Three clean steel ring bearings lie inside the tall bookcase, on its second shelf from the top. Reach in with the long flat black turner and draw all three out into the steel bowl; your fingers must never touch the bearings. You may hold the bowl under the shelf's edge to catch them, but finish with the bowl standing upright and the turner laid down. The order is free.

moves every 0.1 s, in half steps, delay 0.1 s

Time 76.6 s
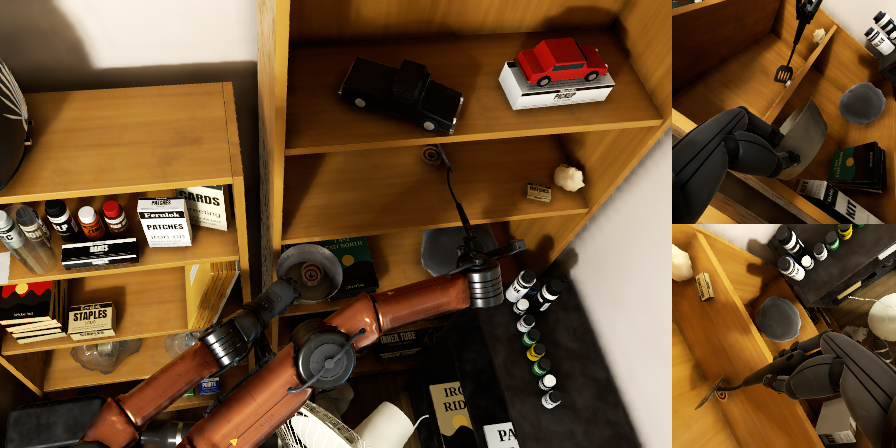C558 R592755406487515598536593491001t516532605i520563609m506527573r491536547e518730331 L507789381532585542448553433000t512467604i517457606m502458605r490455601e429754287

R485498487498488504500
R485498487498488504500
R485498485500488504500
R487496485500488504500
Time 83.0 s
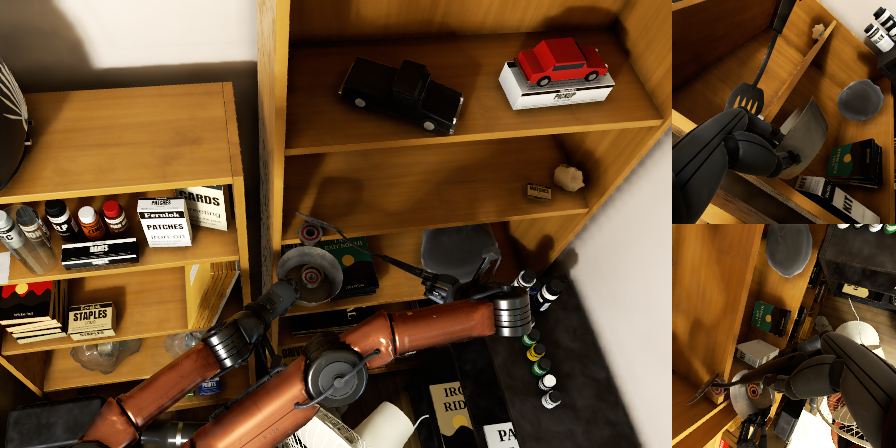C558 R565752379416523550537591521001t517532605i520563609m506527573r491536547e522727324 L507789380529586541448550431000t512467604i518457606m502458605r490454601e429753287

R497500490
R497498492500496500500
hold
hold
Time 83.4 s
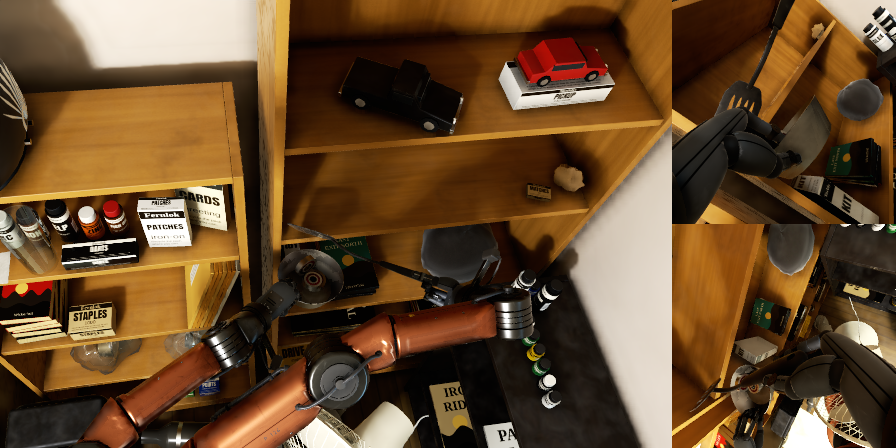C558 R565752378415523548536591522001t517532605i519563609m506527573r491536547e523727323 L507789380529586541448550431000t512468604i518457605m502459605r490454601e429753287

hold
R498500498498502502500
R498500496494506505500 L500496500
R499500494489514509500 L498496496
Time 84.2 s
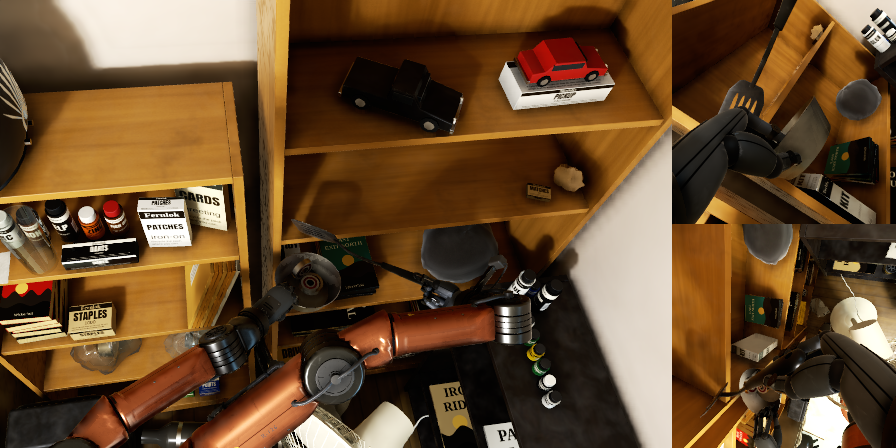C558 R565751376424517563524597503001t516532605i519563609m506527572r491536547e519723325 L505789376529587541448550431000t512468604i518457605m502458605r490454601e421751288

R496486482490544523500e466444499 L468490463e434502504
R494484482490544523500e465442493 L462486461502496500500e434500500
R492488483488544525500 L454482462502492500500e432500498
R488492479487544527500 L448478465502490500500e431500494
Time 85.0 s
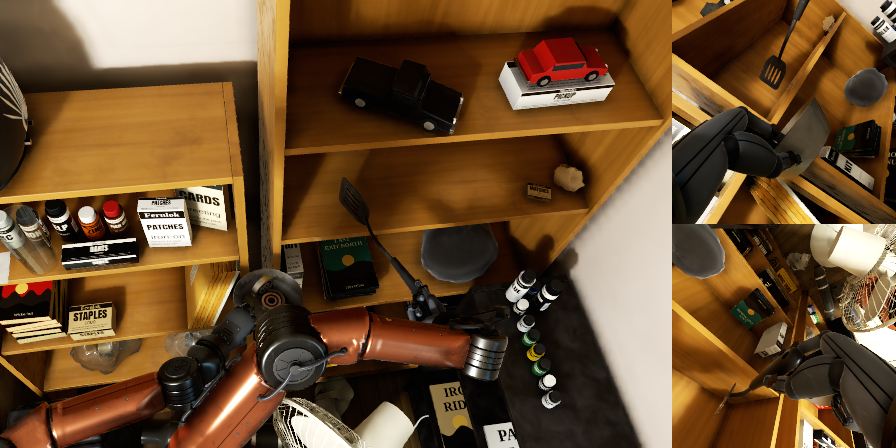C558 R561748370475511596478596483001t516532605i519563609m506527572r491536547e502702324 L484782361524587544456550425000t512468604i518457605m502458605r490454601e393749287

R472500503493542535500 L450470479502490500500e452484484
R469500513497544534500 L450470481502490500500e456484484
R466500519499544534500 L450468483502490500500e460482484
R464500524501542536500 L450466485502490500500t503467481i498521489r500504498e464478483
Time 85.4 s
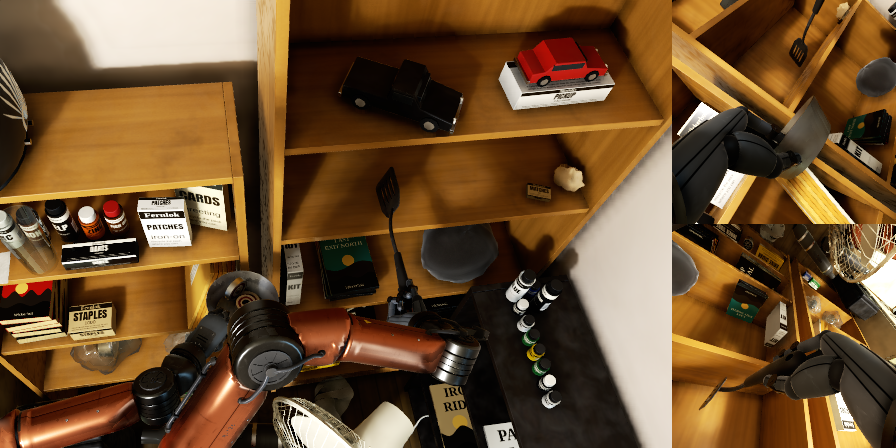C558 R556749372505512599450586492001t516532605i519563609m506527572r491536547e494694320 L473776357520587545462550422000t512468604i518457605m502458605r490454601e383745283

R467502531504542538500 L452466484502490500500e466480483
R469504537507542535500 L453468486502488500500e468482483
R470506541509542535500 L453468486500488500500e468482481
R472504547511542535500 L452468484500490500500e468480479
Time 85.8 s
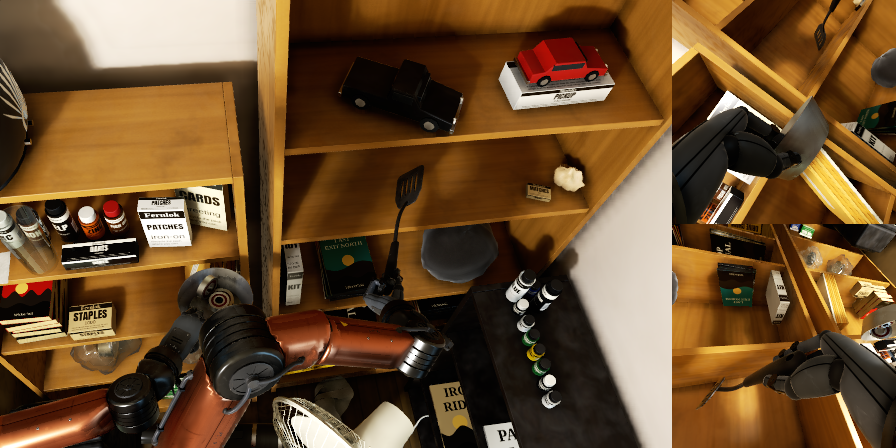C558 R550750380533513593429569516001t516532605i519563609m506527572r491536547e487688315 L463769355516587547469550419000t512467604i517457605m502459605r489454601e376741279

R475504553513540535500 L452468484502490500500e470480479
R478504560515542533500 L451466487502490500500e468482477
R480506566517542531500 L453466486502490500500
R483506574521542530500 L456470486502490502500
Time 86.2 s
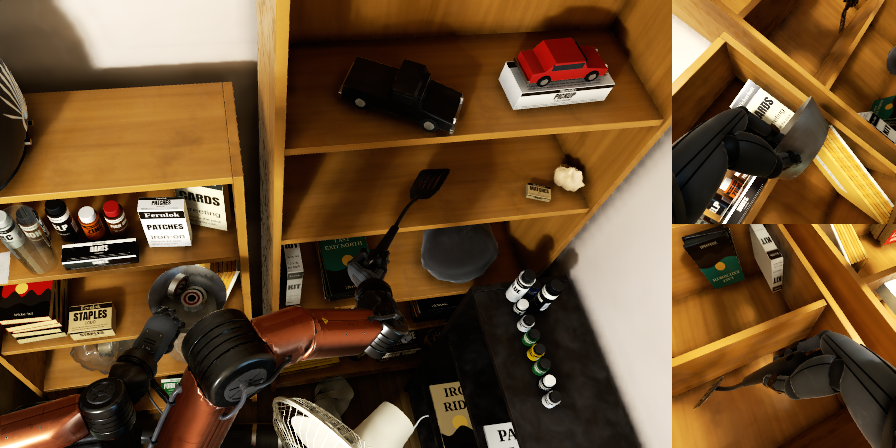C558 R546751393557515581424546546001t516532605i519563609m506527572r491536547e485686314 L452763352513587548475550417000t512467604i517457605m502459605r489454601e369737274

R487508580523542530500 L461474488502492500500
R494512583525540530500 L471478491502494500500
R498514589525540530500 L481484494502496500500
R505516590525540530500 L492492497502498500500
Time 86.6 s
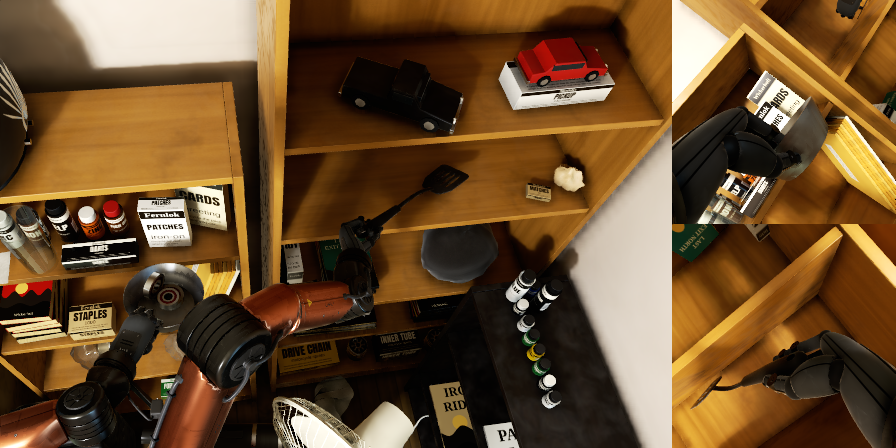C558 R545754411576519562435519574001t517532605i519563609m506527572r491536547e482691323 L445758350511587548479550416000t512467604i517457606m502459605r489455601e365733271

R506518588525538530500
R507524574519530528500
R505528554513522529500
R507532531505514530500
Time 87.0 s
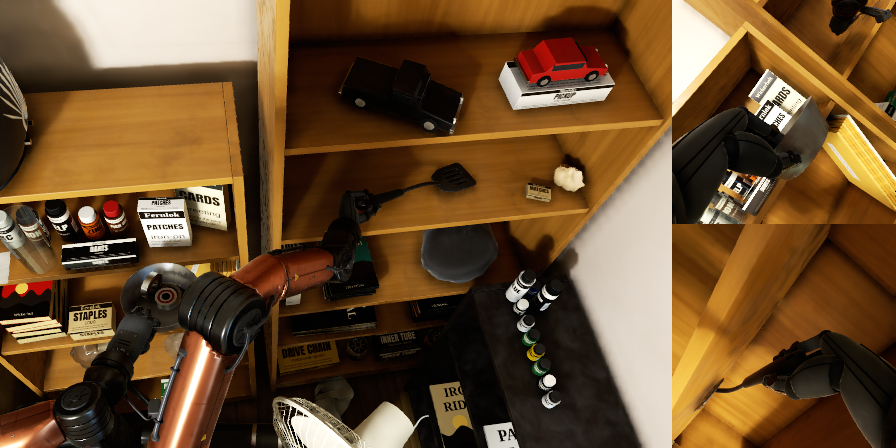C558 R546760426583530546453495588001t516532605i519563609m506527572r491536547e480701336 L445758350510587548480550416000t512467604i517457606m502459605r489455601e365733270

R504536516499504530500
R502536504496498526500
R502532500496498524500
R502526500496498518500
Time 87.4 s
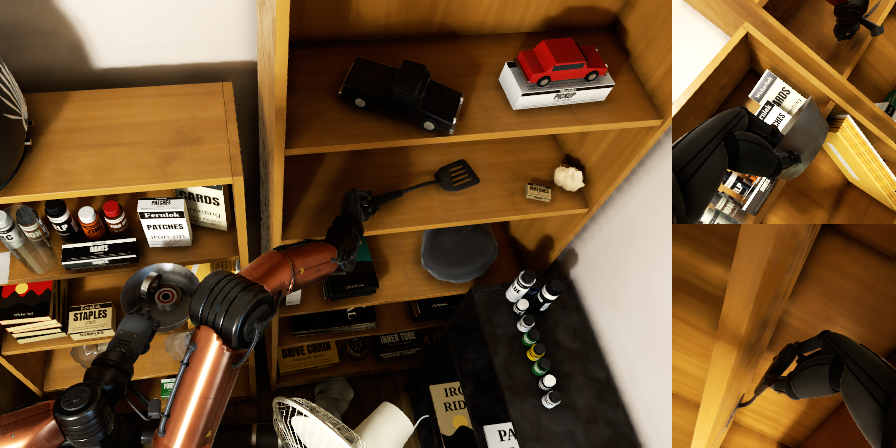C558 R547769428576548544456487589001t516532605i519563609m506527572r491536547e484704337 L445758350510587548480550416000t512467604i517457606m502459605r489455601e365733270

R502522500497496512500
R500516500499498508500
R500508500499498506500
R500502498
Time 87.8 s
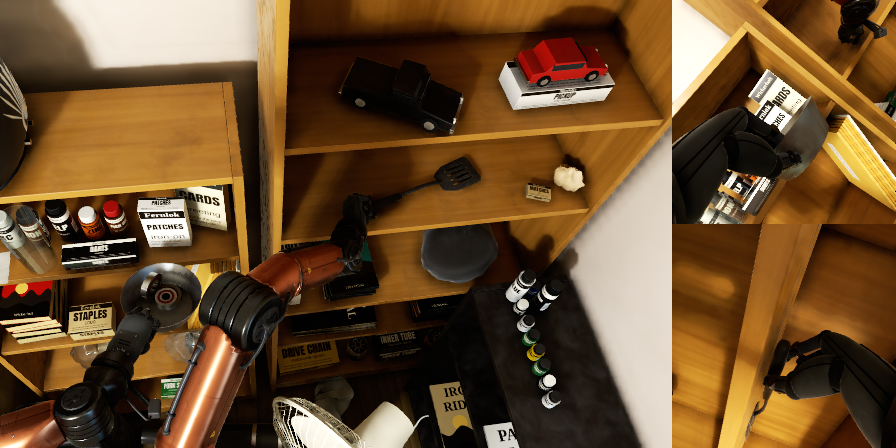C558 R547773429572554544456486589000t516532605i519563609m506527572r491536547e487706338 L445758350510587548480550416000t512467604i517457606m502459605r489455601e365733270

R500500498
hold
hold
Rt497488500i500512500
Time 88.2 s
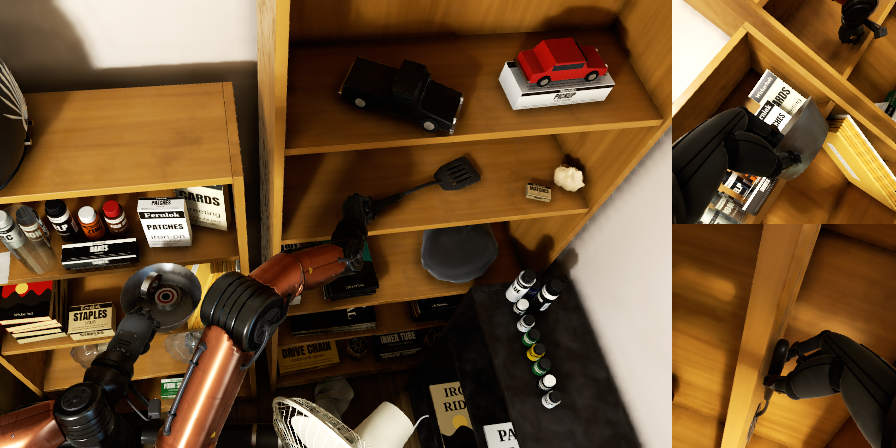C558 R547773429571554544456486589000t516532605i519563609m506527572r491536547e487706338 L445758350510587548480550416000t512467604i517457606m502459605r489455601e365733271

Rt497487499i499512499
Rt498488498i498508499
Rt497485498i498507499 Lt502467481i499521489r501502499
Rt498493500i500507499
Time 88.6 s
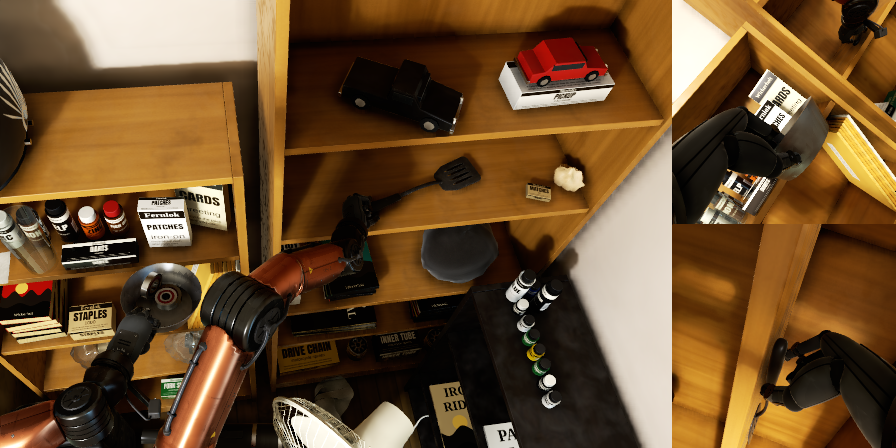C558 R547773429571554544456486588017t513519603i517571608m506526570r491536547e487706338 L445758350510587548480550416000t512467604i517457606m502459605r489455601e365733270

Rt498498501
Ri500506499
Ri500506499
Rt500502500i500506498
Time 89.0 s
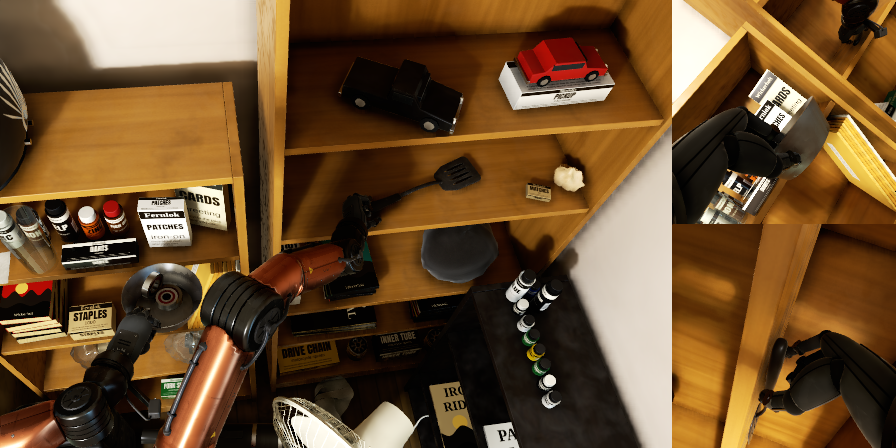C558 R547773429571554544456486588023t511516604i517579607m506526570r491536547e487706338 L445758350510587548480550416000t512467604i517457606m502459605r490454601e365733270

Ri500506498
Ri500506498
hold
Ri501506498
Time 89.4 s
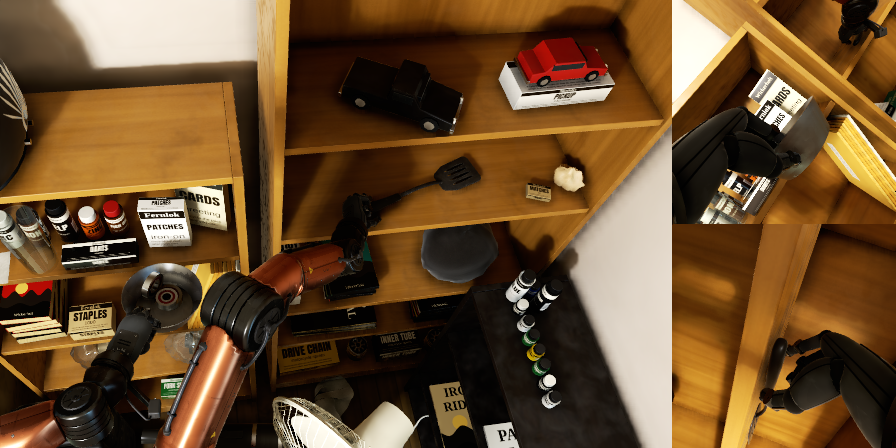C558 R547773429571554544456486588024t512518604i517582606m506526570r491536547e487706338 L445758350510587548480550416000t512467604i517457606m502459605r490454601e365733270

Ri501506498
R500496498i501506498
R500488498i500506498
R502476496i500506498
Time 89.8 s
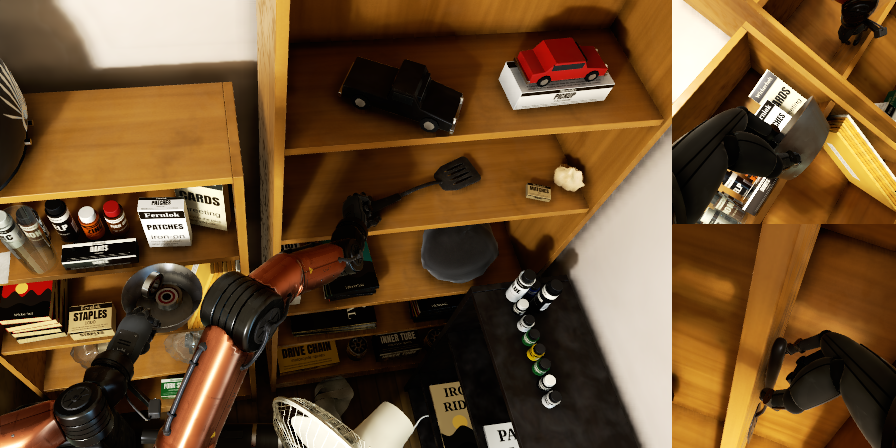C558 R547772429571554544456486589025t512518604i518585606m506526570r491536547e487705337 L445758350510587548480550416000t512467604i517457606m502459605r490454601e365733270

R505464491
R514462477
R526466455
R540472436
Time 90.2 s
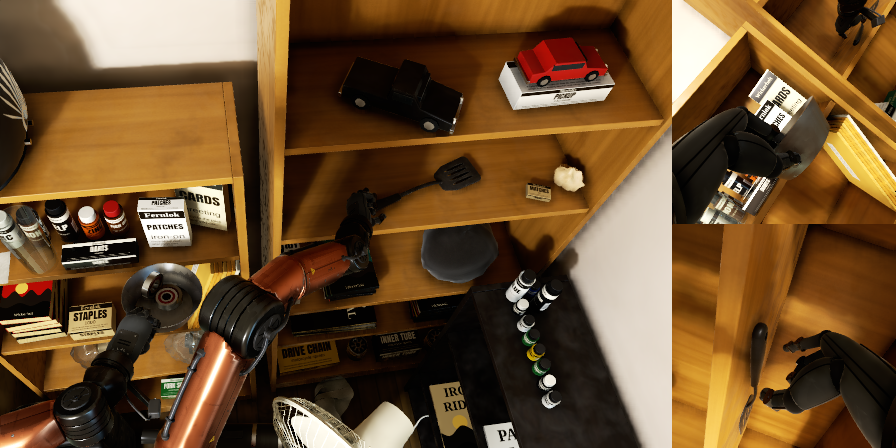C558 R550765424571554544456486588027t512518604i518588605m506526570r491536547e488700332 L445758350510587548480550416000t512467604i517457606m502459605r490454601e365733270

R552480417
R560486408
R559486406
R558488408
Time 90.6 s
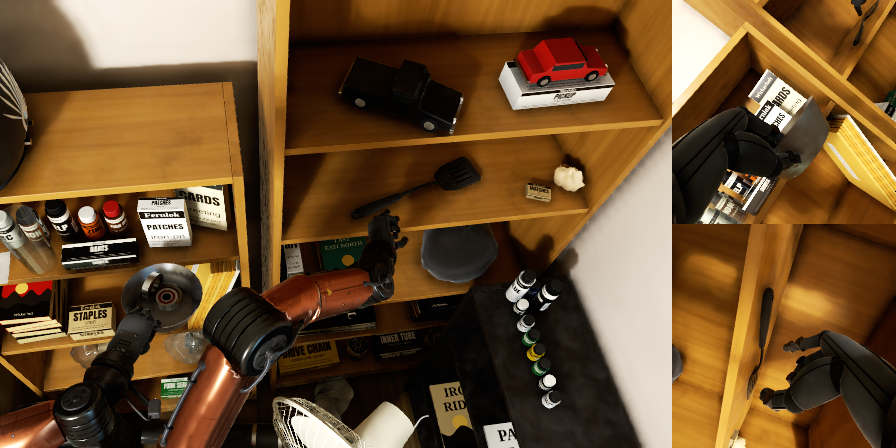C558 R562761404571554544456486588027t512518604i518588604m506526570r491536547e491695325 L445758350510587548480550416000t512467604i517457606m502459605r490454601e365733270

R552490417
R544490434500500498500
R530492453
R516496474
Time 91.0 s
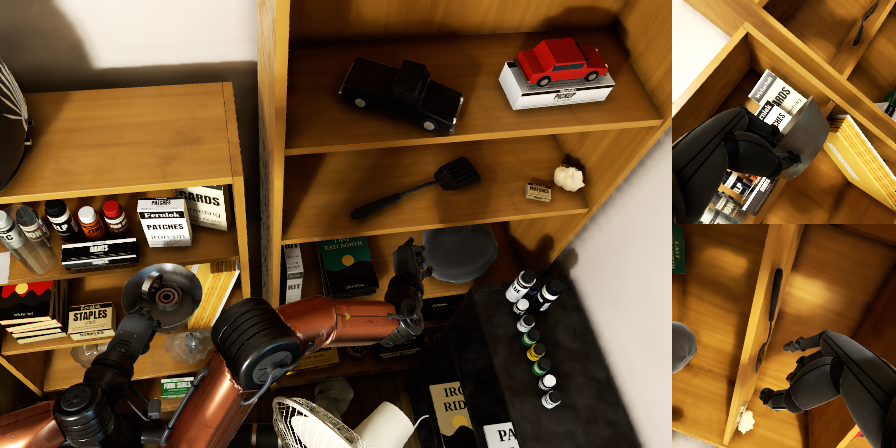C558 R571759390571554545455486588027t512518604i518588604m506526570r491536547e493694321 L445758350510587548480550416000t512467604i517457606m502459605r490454601e365733270

R505498489
R502500498
hold
hold
